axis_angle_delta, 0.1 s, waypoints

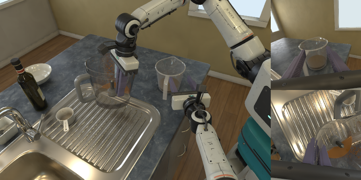R 506 -354 175, 22 4 -97, 23 -97 1, 8. L 250 -373 151, -17 -97 -17, -98 18 -2, 64. Camera 547 196 689, -13 -72 -68, -97 24 -6

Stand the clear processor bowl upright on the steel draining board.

right position: 0.7 2.6 -1.2; rotation: -0.44 0.08 0.89 9.5; gripper: 0.0
left position: 0.0 -0.1 0.0; rotation: -0.26 0.44 -0.86 0.4
